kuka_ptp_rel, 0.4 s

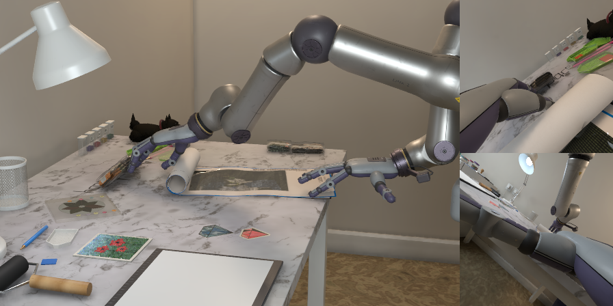R joints -67 79 113 31 -63 -11, 334 278 715, 35 32 -88, 66 59 47, 106, tips 134 1 35, 30 126 133, 6 158 122, -21 151 116. L joints 25 56 81 -143 24 134, 713 479 752, 22 12 -97, -83 -50 -25, 48, tips 56 -63 123, 29 -125 133, 5 -130 136, -18 -121 132. Camera -645 1591 1284, 69 -68 -26, -70 -71 0

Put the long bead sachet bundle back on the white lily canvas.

L: PTP_REL {A1 -0.61, A2 -1.75, A3 1.48, A4 1.60, A5 0.04, A6 -1.26}
L: GRIP(47.4)
